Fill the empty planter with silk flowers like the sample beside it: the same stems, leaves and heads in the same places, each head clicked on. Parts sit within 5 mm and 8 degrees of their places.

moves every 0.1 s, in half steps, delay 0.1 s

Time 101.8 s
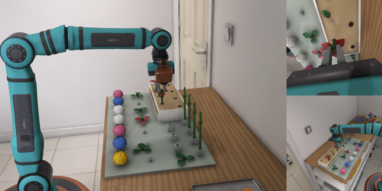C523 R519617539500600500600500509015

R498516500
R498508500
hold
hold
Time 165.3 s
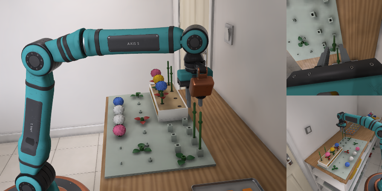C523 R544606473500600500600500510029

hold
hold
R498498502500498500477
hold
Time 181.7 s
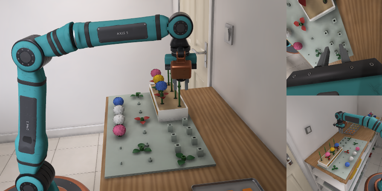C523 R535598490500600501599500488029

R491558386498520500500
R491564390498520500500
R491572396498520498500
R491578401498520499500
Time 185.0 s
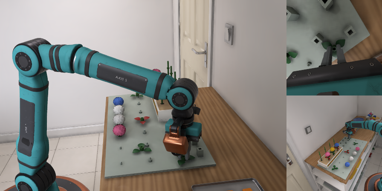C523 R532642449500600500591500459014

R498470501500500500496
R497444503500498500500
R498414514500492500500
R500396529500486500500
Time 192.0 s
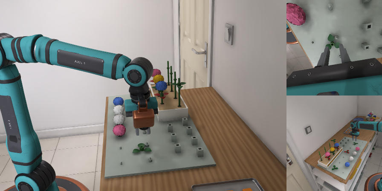C523 R497630469500600501599500510029

R494526495
hold
hold
hold
hold
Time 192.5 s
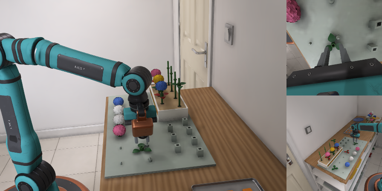C523 R496635468500600500599500510029

hold
hold
R498498502
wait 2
R496512500
R492526497
R492534497
R496528500
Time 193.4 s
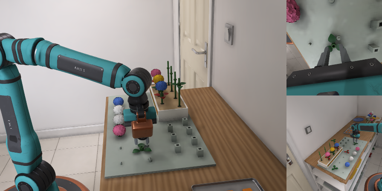C523 R496638468500600500599500510029

R498518502
hold
hold
hold
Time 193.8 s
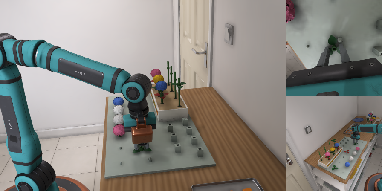C523 R495642467500600500599500510029

R498496500498500500482
hold
hold
hold
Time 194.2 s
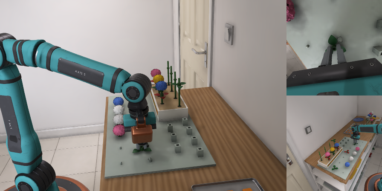C523 R495642467500600499599500510015

R498494502
R500474502500502500495
R501448508500504500500
R510422525500514500500
R520410546500524500500
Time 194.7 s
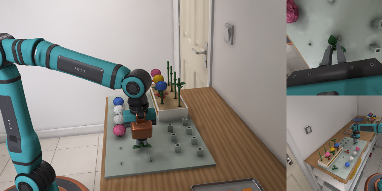C523 R496636468500600499600500509015

R529410568500532500500
R536418581502534500500
R541428591502536500500
R544436595502536500500
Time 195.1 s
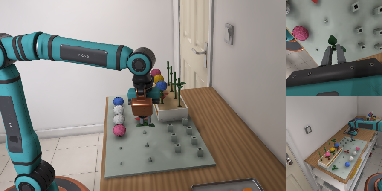C523 R502621480500600499599500489015

R544442599500534500500
R545444599500534500500
R545448602502534499500
R547452602502536499500
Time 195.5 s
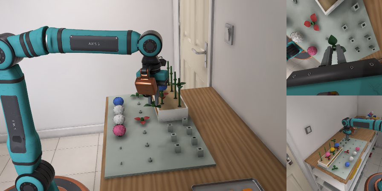C523 R510610498500600499594500467015

R548456604502536499500
R549458603502536499500
R547458604502534499500
R548460604502534499500
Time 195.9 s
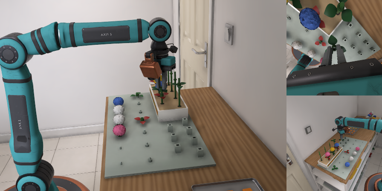C523 R520601519500600499583500444015

R547462606500534500500
R548466607500536500500
R548468606503536500500
R547470602503534500500
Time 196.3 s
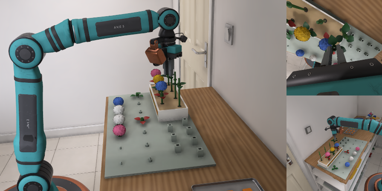C523 R528596536499600499570499429015

R538478585503524500500
R530486564500516500500
R515492537
hold
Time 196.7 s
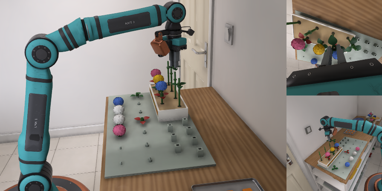C523 R535592551499600499559500419015

hold
hold
hold
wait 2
R498498496
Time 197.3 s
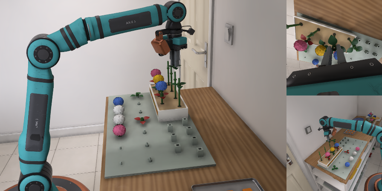C523 R536592552499600499559500419015

R499498494
hold
hold
hold
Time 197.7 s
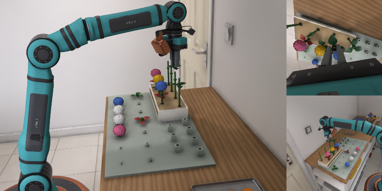C523 R536592552499600499559500419015

R498510499
R498522499
R498528499
R496526499
R496528499
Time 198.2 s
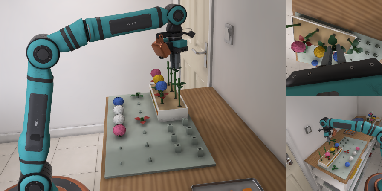C523 R536596552499600499559500419015

R498532499
R498534499
R498530499
R497522498
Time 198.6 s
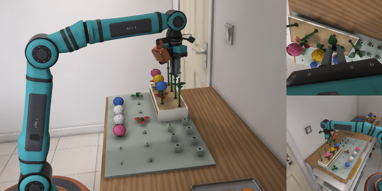C523 R536603552499600499559500419015

R497514498
R498506499
R498502499
hold
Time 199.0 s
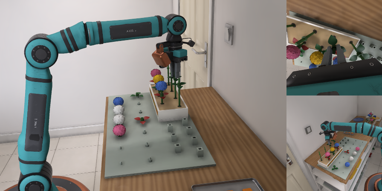C523 R536606552499600499559500419015

hold
R498498499500500500515
hold
hold
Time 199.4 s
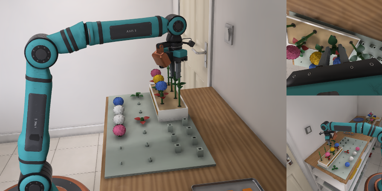C523 R536606552499600499559500419030

hold
R497482498
R497454498
R489434492501494498500
R472432477501482498500
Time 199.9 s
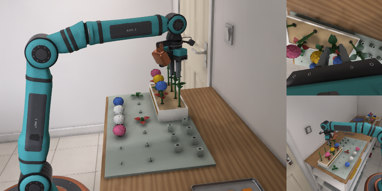C523 R536603552499600499559500419030

R451456462501468498500
R432490447500460500500
R423520440500456500500
R420534436500456500500
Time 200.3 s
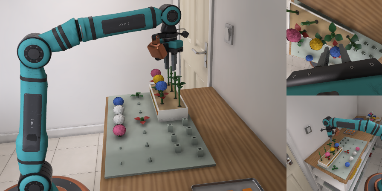C523 R529595546500600500571500430030

R418538436500454500500
R419542438500454500500
R423546438500454500500
R425552440498454501500
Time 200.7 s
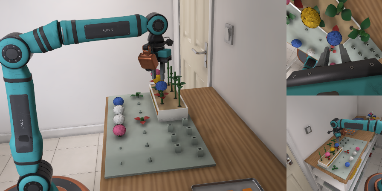C523 R514602535500600500588500453030

R430558446498454501500
R436568451498456501500
R448580460500456500500
R462592471500456500500
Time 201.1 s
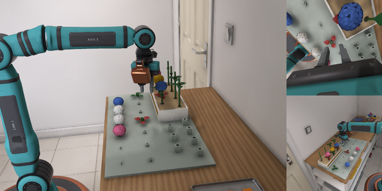C523 R500615523500600500599500484030

R478592483500460500500
R490582493500468500500
R496560498500480500500
R496532500
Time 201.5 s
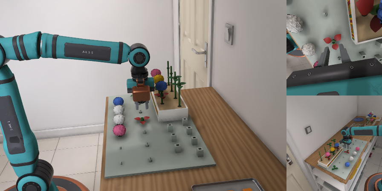C523 R496631520499600500600501508030

hold
hold
hold
hold
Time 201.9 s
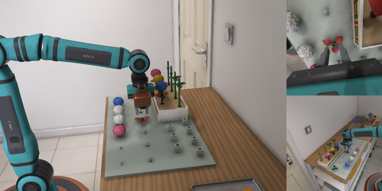C523 R496634520499600500600501510030

hold
hold
R500496502
hold
hold
R498498500
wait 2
R496514500
R496528500
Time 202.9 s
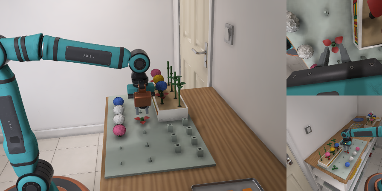C523 R496634521499600500600501510030

R494534499500500498500
R494528497
R496514498
R498506500
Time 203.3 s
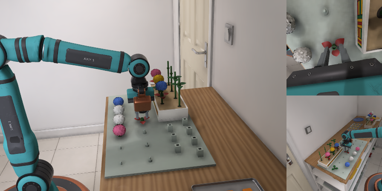C523 R496639521500600500600500510030

hold
hold
hold
R498498500500500500481
hold
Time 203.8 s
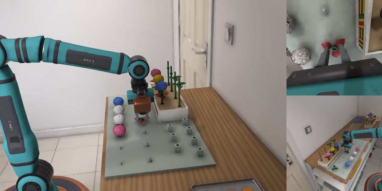C523 R496640521500600500600500510030

hold
hold
R498492500
R498470500500500500495
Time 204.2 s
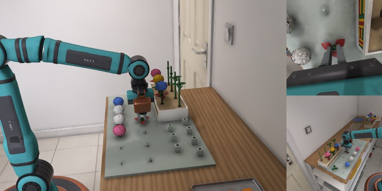C523 R496640521500600500600500510015

R498440500
R502406504
R507384511
R516376524
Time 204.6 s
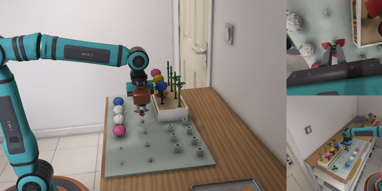C523 R496628521500600500600500510015

R525380537
R535388554
R544398567
R553412577
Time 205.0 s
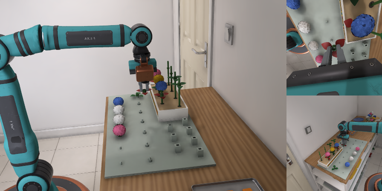C523 R501607528500600500600500510015

R560426588
R565440597
R568452601
R570466603
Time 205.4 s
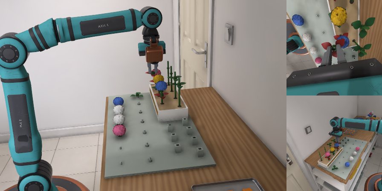C523 R512594544500600500600500510015

R572476605
R572488607
R570496603
R558506586
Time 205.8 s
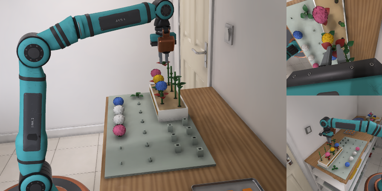C523 R526590563500600500600500510015

R544512565
R523510536
hold
hold
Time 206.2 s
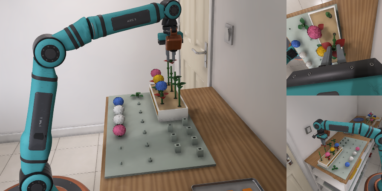C523 R533592574500600500600500510015

hold
hold
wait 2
R498498496
hold
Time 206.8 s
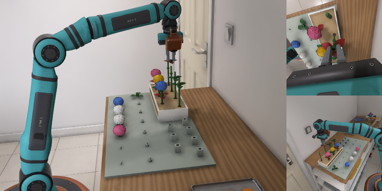C523 R533592574500600500600500510015

hold
R498496496
hold
hold
hold
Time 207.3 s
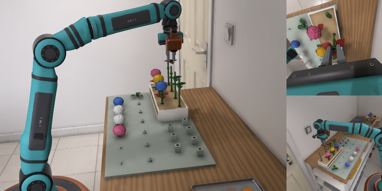C523 R533592574500600500600500510015

R498510498
R496522498
R496530498
R496528498
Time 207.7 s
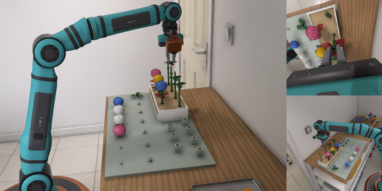C523 R533595574500600500600500510015

R498528500
R500530500
R498532500
R498530498
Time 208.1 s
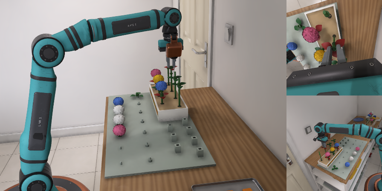C523 R533601574500600500600500510015

R498522498
R498516498
hold
hold
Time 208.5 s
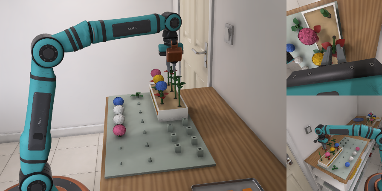C523 R533606574500600500600500510015

hold
R498498498500500500515
hold
hold
hold
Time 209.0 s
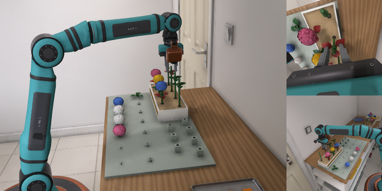C523 R533606574500600500600500510030

R498482498
R498456498
R488430501500498500500
R469420509500496500500
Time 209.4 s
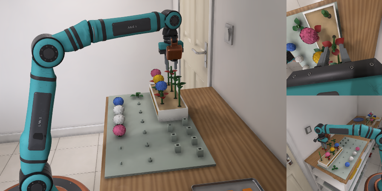C523 R533600574500600500600500510030

R440436520500494500500
R408470532500492500500
R388508541500490500500
R383534543500490500500
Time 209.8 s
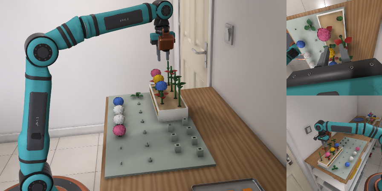C523 R519593580500600500599500515030

R389552540500490500500
R395566537500492500500
R407580532500492500500
R419594527502492500500
